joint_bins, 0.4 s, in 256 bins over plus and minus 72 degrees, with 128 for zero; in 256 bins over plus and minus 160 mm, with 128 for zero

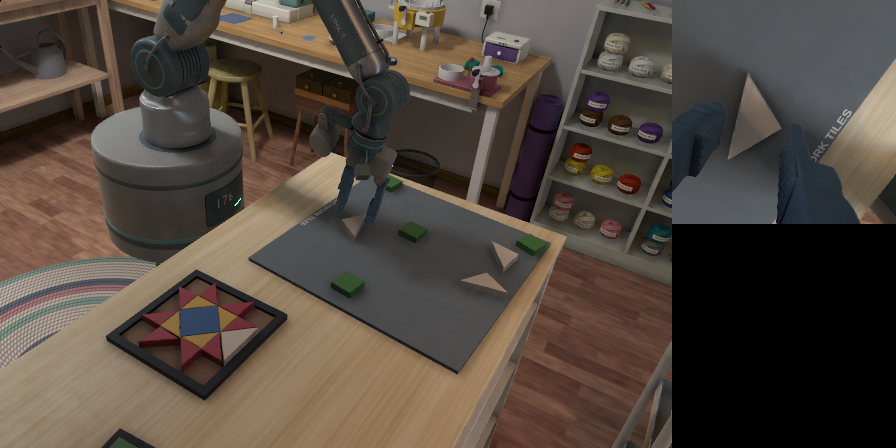R joints 5 31 110 -3 51 -100, 491 -51 58, -21 -3 -98, -97 -12 21, 47. Torso joints 151. Base. Camera 874 -935 676, -34 75 -57, 89 45 6

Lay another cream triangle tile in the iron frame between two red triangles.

128 130 130 128 123 128 133 128 128 128 128
